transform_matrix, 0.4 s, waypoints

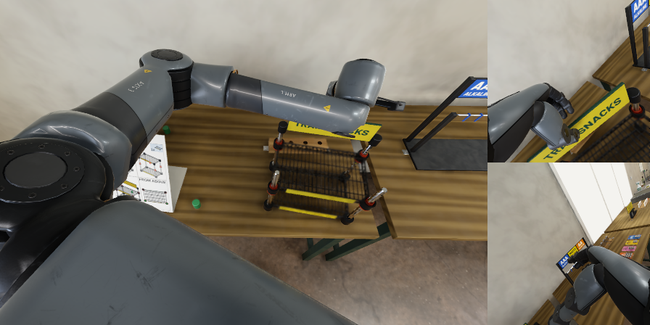R 470 -435 522, 53 76 -37, 82 -57 1, 96, tips 17 -13 122, 29 106 123, 6 107 125, -18 107 121. L 620 13 327, 4 0 -100, -97 -23 -4, 30, tips 17 -23 123, 26 -70 125, 6 -70 124, -13 -40 67. Base. Camera 111 32 781, 47 25 -85, 47 -88 0
right matrix: 0.206 0.824 0.527 0.470 0.311 -0.566 0.763 -0.435 0.928 0.007 -0.374 0.522; gripper: 0.096; thumb: 0.017 -0.013 0.122; index: 0.029 0.106 0.123; middle: 0.006 0.107 0.125; ring: -0.018 0.107 0.121
left matrix: 0.233 -0.972 0.040 0.620 -0.972 -0.234 -0.001 0.013 0.011 -0.039 -0.999 0.327; gripper: 0.030; thumb: 0.017 -0.023 0.123; index: 0.026 -0.070 0.125; middle: 0.006 -0.070 0.124; ring: -0.013 -0.040 0.067
base: 0.000 0.000 0.000

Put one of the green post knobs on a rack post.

right matrix: 0.207 0.824 0.527 0.471 0.311 -0.566 0.763 -0.436 0.928 0.006 -0.373 0.521; index: 0.029 0.106 0.124; middle: 0.006 0.106 0.125; ring: -0.018 0.106 0.122
left matrix: 0.235 -0.972 0.024 0.619 -0.972 -0.234 0.005 0.012 0.001 -0.024 -1.000 0.357; gripper: 0.031; index: 0.025 -0.070 0.125; ring: -0.013 -0.040 0.066
